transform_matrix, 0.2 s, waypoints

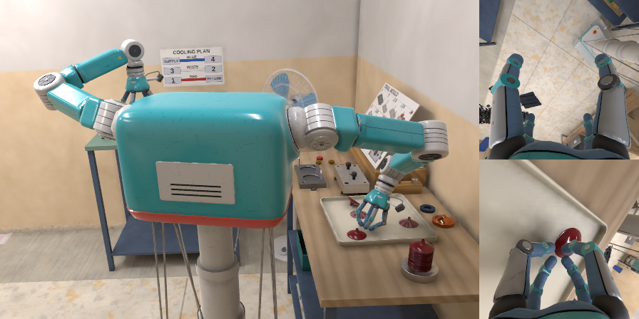R 303 -432 29, -32 38 -87, 12 92 37, 18, tips 0 -17 120, 14 0 119, 0 14 119, -14 0 119. L 368 356 398, 0 0 -100, 0 -100 0, 126, tips 0 73 123, 73 0 123, 0 -73 123, -73 0 123. Base. Camera -1036 -324 796, 91 21 -37, 21 -98 -5
right matrix: -0.940 0.115 -0.322 0.303 -0.018 0.923 0.384 -0.432 0.341 0.367 -0.866 0.029; gripper: 0.018; thumb: 0.000 -0.017 0.120; index: 0.014 0.000 0.119; middle: 0.000 0.014 0.119; ring: -0.014 0.000 0.119
left matrix: 1.000 0.000 -0.001 0.368 0.000 -1.000 0.000 0.356 -0.001 0.000 -1.000 0.398; gripper: 0.126; thumb: 0.000 0.073 0.123; index: 0.073 0.000 0.123; middle: 0.000 -0.073 0.123; ring: -0.073 0.000 0.123
base: 0.000 0.000 0.000

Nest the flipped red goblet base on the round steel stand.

right matrix: -0.972 0.082 -0.221 0.304 0.024 0.968 0.251 -0.431 0.234 0.239 -0.942 0.050; gripper: 0.025; thumb: 0.000 -0.019 0.123; index: 0.019 0.000 0.123; middle: 0.000 0.019 0.123; ring: -0.019 0.000 0.123
